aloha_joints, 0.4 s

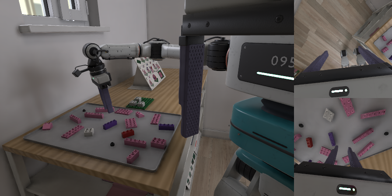R joints 91 81 -88 82 -90 103 1, 377 -557 69, -16 0 -99, 2 -100 0, 41. L joints 113 26 -81 91 -68 108 -110, 428 104 263, 0 0 -100, 0 -100 0, 128. Torso joints 280. Base. Camera 582 201 386, -44 -83 -34, -88 48 -3
[1.977, 0.462, -1.410, 1.583, -1.186, 1.893, -1.928, 1.00, 1.589, 1.411, -1.528, 1.438, -1.576, 1.793, 0.011, 0.32, 0.280, 0.000, 0.000, 0.000]

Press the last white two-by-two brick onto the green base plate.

[1.977, 0.463, -1.410, 1.583, -1.185, 1.892, -1.928, 1.00, 1.586, 1.236, -1.527, 1.366, -1.556, 1.691, 0.341, 0.32, 0.280, 0.000, 0.000, 0.000]
